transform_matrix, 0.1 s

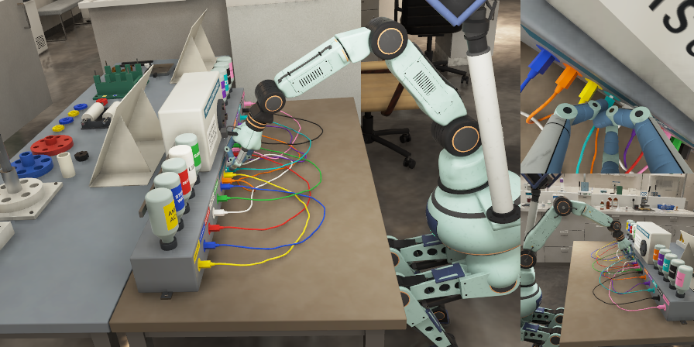R 658 96 60, 53 -2 -85, 11 -99 9, 5, tips 0 -7 144, -10 -5 127, -6 12 148. Base. Camera 380 1471 767, 12 -87 -47, -99 -9 -9
matrix: 0.843 0.113 0.526 0.658 0.144 -0.989 -0.019 0.096 0.518 0.092 -0.850 0.060; gripper: 0.005; thumb: 0.000 -0.007 0.144; index: -0.010 -0.005 0.127; middle: -0.006 0.012 0.148
base: 0.000 0.000 0.000

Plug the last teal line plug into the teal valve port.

matrix: 0.843 0.113 0.526 0.658 0.145 -0.989 -0.019 0.096 0.518 0.092 -0.850 0.060; gripper: 0.021; thumb: 0.000 -0.021 0.141; index: -0.010 -0.006 0.127; middle: -0.016 0.018 0.148
